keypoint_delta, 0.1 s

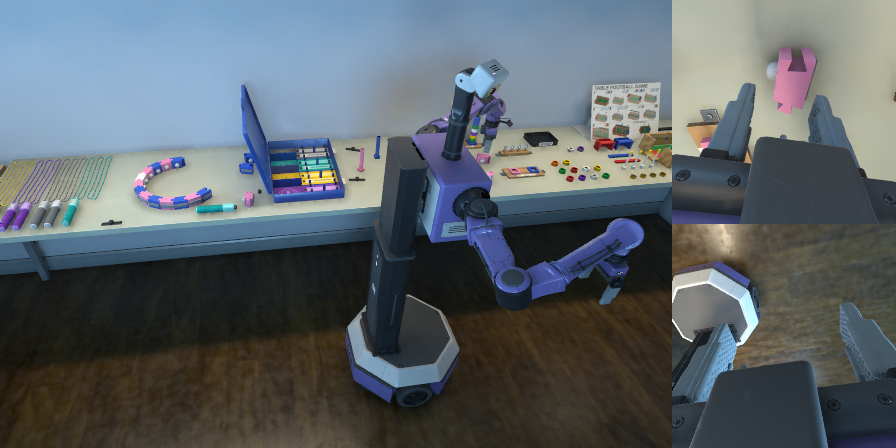R 789 984 931, 0 100 0, 17 0 -99, 94. L 778 1142 2018, 0 100 0, 13 0 99, 50. Base. Camera 1234, 2 63 77, 100 -3 0

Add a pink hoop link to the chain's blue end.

R500500500500500500500500500 L502536508 B500500500
